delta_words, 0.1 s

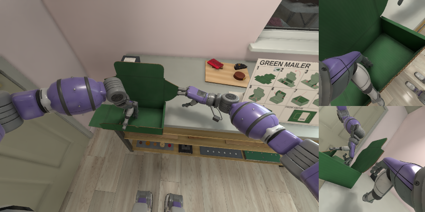R 103 497 384, -61 74 29, -67 -68 31, 70, tips 15 4 124, 23 89 126, 6 89 125, -10 41 66. L -142 543 287, -14 88 -45, -28 -47 -84, 96, tips 15 19 121, 22 -95 127, 6 -98 125, -10 -40 66. Base. Head 5 55. Camera 1383, 0 82 57, 100 0 0

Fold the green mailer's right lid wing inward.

R left 9 near 27 cw 2 close 1t500501500i500500500m500499500r500500500 L left 4 down 14 near 8 tipnear 3 tipleft 1t500495502i501495500m501495500r500500500 B500500500 E499500
